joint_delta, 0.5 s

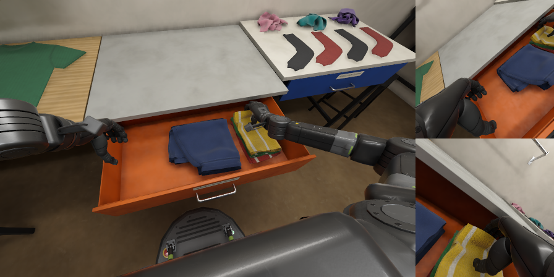R joints 44 66 -69 103 -7 -37 90, 542 -350 80, 39 0 -92, 92 -6 39, 59, tips 15 10 124, 21 84 126, 4 84 125, -12 84 121, -28 85 110. L joints 119 62 -112 138 70 -64 73, 376 167 263, -17 -9 -98, -97 19 15, 61, tips 15 -9 124, 21 -85 125, 4 -85 125, -12 -85 121, -28 -87 109. Torso joints 213. Base. Head -14 52. Camera 123 -19 653, 50 -15 -85, -24 -97 3

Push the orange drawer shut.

R483507511523469475523500t500499500i500500500m500500500r500500500l500500500 L500500500500500500500499t500500500m500500500l500500500 B500500500
